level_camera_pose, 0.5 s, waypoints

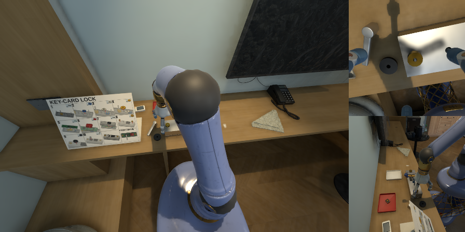R -56 582 426, 0 100 1, 82 1 -57, 119, tips 0 -67 147, 59 34 147, -58 34 147. Camera 701, 0 78 63, 100 0 0
R486645356500600501582501443119t500500500i500500500m500500500

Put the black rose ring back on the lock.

R479647352500600501600500495086t500512500i482490500m518490500
